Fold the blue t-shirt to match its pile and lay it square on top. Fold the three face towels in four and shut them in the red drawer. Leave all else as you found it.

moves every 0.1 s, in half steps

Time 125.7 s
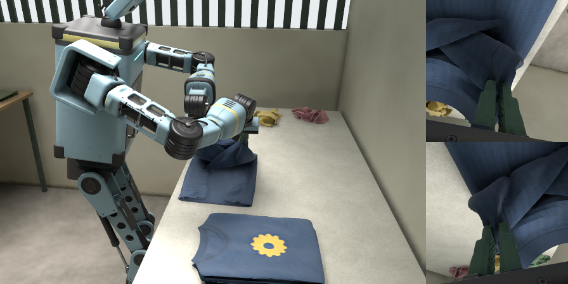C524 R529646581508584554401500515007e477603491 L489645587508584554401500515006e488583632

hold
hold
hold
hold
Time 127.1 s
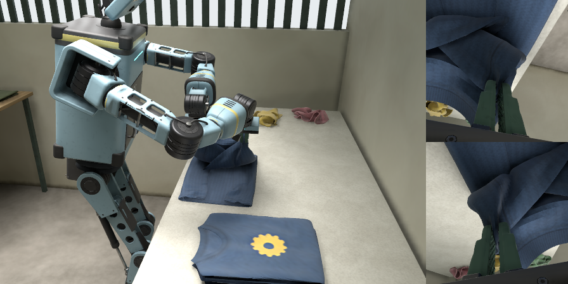C524 R529646582508584554401500515007e477603491 L489645588508584554401500515006e489583632

R502500520 L502500518 B499493497
R504500524500498500500 L502500522500498500500 B499492496
R502500528 L502500524 B499491495
R502500528500498500500 L502500526500498500500 B499489495
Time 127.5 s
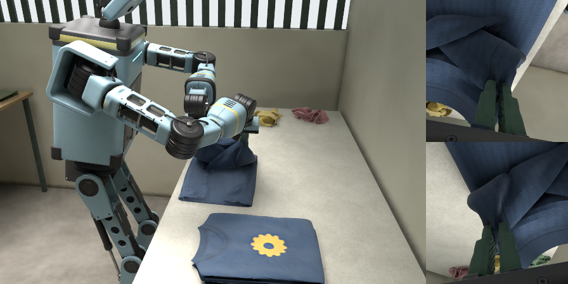C524 R529646582508584554401500515007e477603491 L489645588508584554401500515006e489582633

R503498532 L504500530 B498488494
R505498534500498500500 L505500530502496500500 B498487494
R505500538 L503498534 B498487494
R505500540500496498500 L503498536500498500500 B498486493
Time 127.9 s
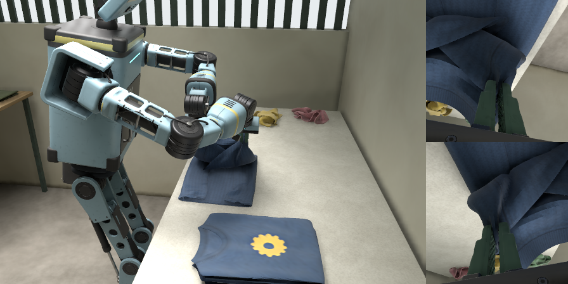C524 R529646582508584554401500515007e477602491 L489645588508584554401500515006e490582632

R505500542 L505500538500498502500 B498485493
R504500542500498500500 L504500540500496502500 B498484493
R504500544500498500500 L504500540500496500500 B497484492
R504500546500496500500 L504500540500496500500 B497484492
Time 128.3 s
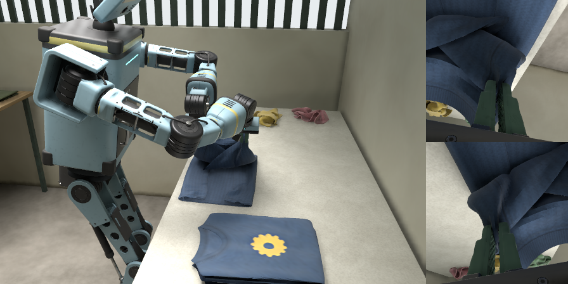C524 R529646582508584554401500515007e476602491 L489645588508584554401500515006e491582632

R505498546 L502500542 B498484492
R505498546500498500500 L505500544500498500500 B498484492
R507500546500496500500 L507500542500496500500 B498483492
R505500546 L505500542 B497483492
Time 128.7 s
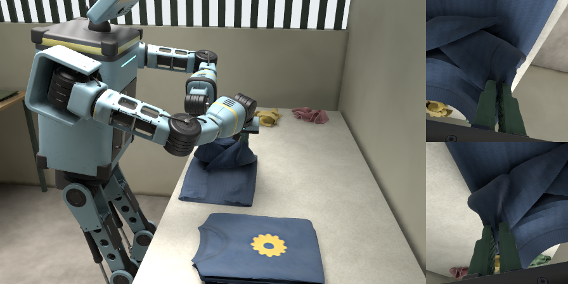C524 R529646582508584554401500515007e475601493 L489645588508584554401500515006e491581632

R504500546500498500500 L503500542502496500500e497488538 B497484492
R504500544500498498500 L503500540 B498484492
R504500544500496498500 L504500540500496500500 B498484493
R506502542 L506500538 B498485493
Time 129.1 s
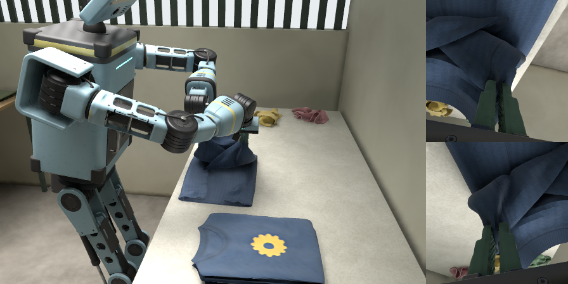C524 R529646581508584554401500515007e473599494 L489645587508584554401500515006e490579631

R506500540500498500500 L504500536500498500500 B498486493
R504498538500498500500 L502500534500498500500 B498487494
R504498536 L502500532500498500500 B498488494
R504500532500498500500 L504500530500498500500 B498488494
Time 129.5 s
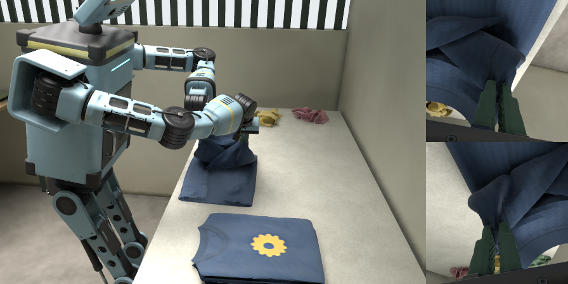C524 R529646581508584554401500515007e470597497 L489645587508584554401500515006e488578631

R503500528 L503500528500498500500 B498489495
R503500526 L503500524500498500500 B499491496
R503500524500498500500 L503500520500498500500 B499492496
R503500522 L502500518 B499493496
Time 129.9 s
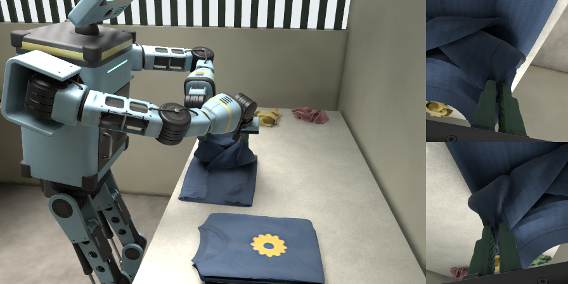C524 R529646581508584554401500515007e468595500 L489645587509584554401500515006e487578631

R502500516 L502500514 B499494497
R499498510 L501498510500498500500 B499495498
R501500508 L501500508
L501500504 B500499499
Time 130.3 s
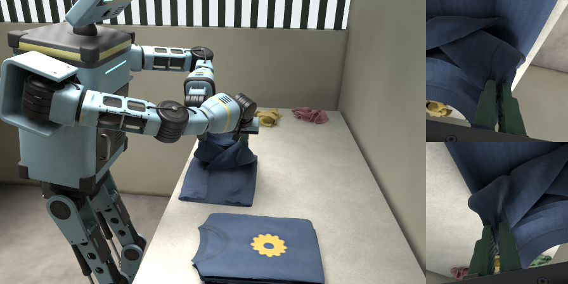C524 R529646581508584554401500516007e466594501 L489645587508584554401500515006e486577631

R501500504
hold
hold
hold
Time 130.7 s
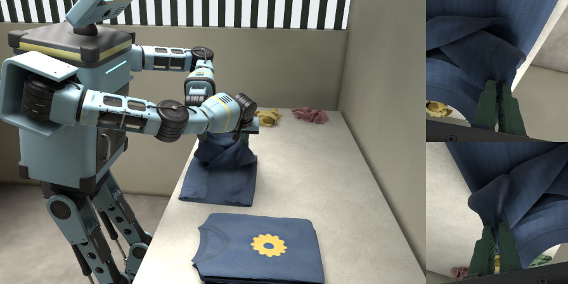C524 R529646581508584554401500516007e466594501 L489645587508584554401500515006e486577631

hold
hold
R499504490502500500500 L499504490502500500500
R497508478504500499500 L495510479504500499500e511496464
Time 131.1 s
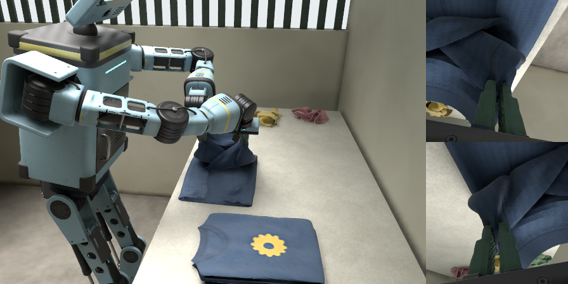C524 R528647580509584554401500516007e466594500 L489646586508583555401500515006e487578630

R495514468508500499500 L494514471508500499500e514486447
R495514466510498499500 L495514466508500499500e515484439
R492518461510498499500 L494518460508500499500e514488429
R492524457510498499500 L492524457510500499500e510492420
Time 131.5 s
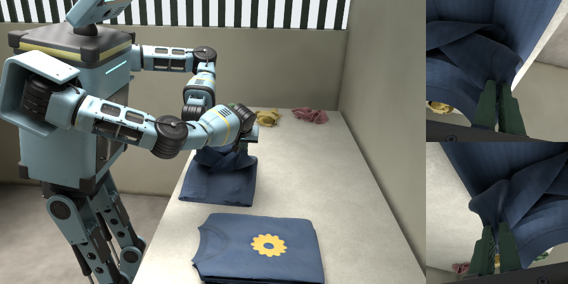C524 R527650572509580560401500515007e466601488 L487650578509580560401500515006e490575616

R493528451512500498500 L493526451512500498500e505496410
R490530449514500498500 L492530447512500498500e500502405
R490536447514498498500 L490534449514500498500e494508406
R492534449514498498500 L493534451514500496500e489520413
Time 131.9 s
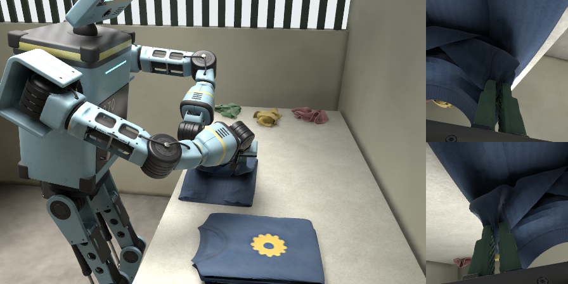C524 R525657561510573567401500514007e462609475 L486656567510573568401500515006e490576596

R495532454514500498500 L493532453512500496500
R494536458512500500500 L494532458510500499500
R495528466510500499500 L495528464510500499500
R496526470508500499500 L496526470508500499500
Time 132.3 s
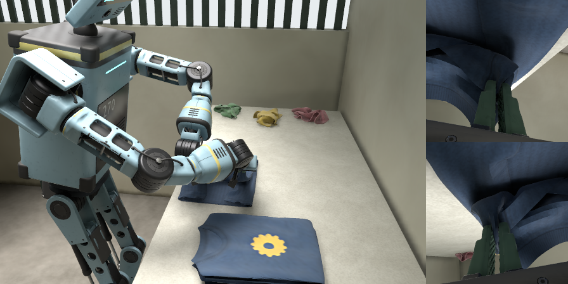C524 R524664552511567573401500515007e457616467 L484663558510567574401500514006e486583582

R496522474508500499500 L496524474506500499500
R497520480506500499500 L497518480506500499500
R499512490 L499510490
hold
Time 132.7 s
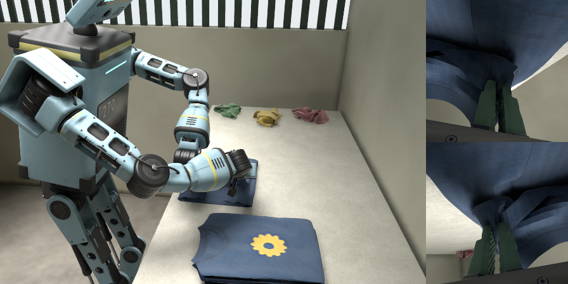C524 R524667549511564576401500515007e454619465 L484666555511564576401499514006e483588576

R500500500
hold
hold
hold
R501504496502500500500 L499504494502500498500
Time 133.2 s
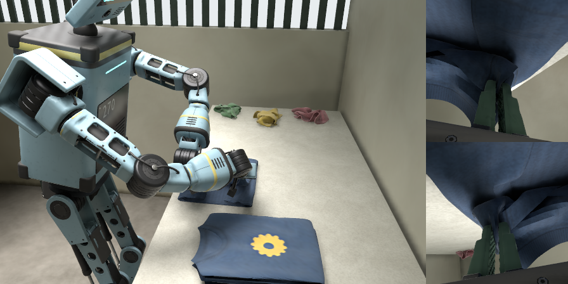C524 R524667549511564576401500515007e454619465 L484666555511564576401499514006e483587576

R501508490 L498510488
R499514482504500499500 L495514482504500499500
R499516478506500499500 L495516479506500499500
R498520476506500499500 L495518477506500499500
